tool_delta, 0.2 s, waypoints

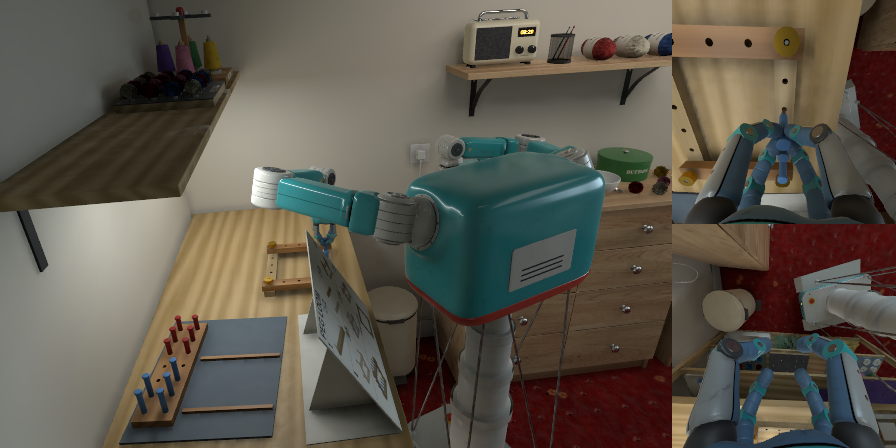R 329 645 1379, 0 100 -2, -55 -2 -83, 40, tips 0 -27 123, 27 0 123, 0 26 123, -26 0 123. L -68 699 1310, 0 100 1, 64 0 77, 7, tips 0 10 123, 11 0 122, 0 -10 123, -10 0 123. Base. Camera 792, -2 44 90, 100 5 0

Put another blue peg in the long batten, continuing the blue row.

R500500500500500500501t500500500i500500500m500500500r500500500 L500500502500500500493t500489494i487501493m501517489r515501491 B500500500
